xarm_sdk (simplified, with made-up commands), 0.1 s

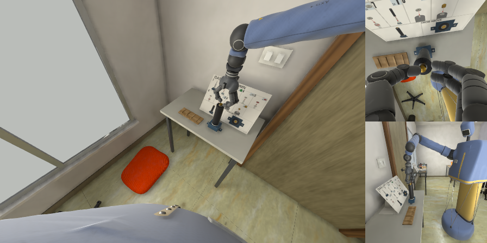R 774 -40 235, 0 0 -100, -57 -82 0, 20, tips 0 -22 159, 15 20 160, -15 21 160. Base. Camera 133 20 722, 64 20 -74, 30 -95 0
arm.set_servo_cartesian([773.7, -39.9, 235.0, 179.8, 0.1, -35.0])
arm.set_gripper_position(113)
arm.move_thumb(0.0, -22.3, 158.8)
arm.move_index(15.2, 20.1, 160.0)
arm.move_middle(-15.2, 20.9, 160.3)
base.move(0.0, 0.0, 0.0)

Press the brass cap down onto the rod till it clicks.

arm.set_servo_cartesian([764.6, -46.4, 233.9, 179.5, -0.2, -35.0])
arm.set_gripper_position(114)
arm.move_thumb(0.0, -22.2, 158.8)
arm.move_index(15.2, 20.2, 159.9)
arm.move_middle(-15.2, 20.8, 160.3)
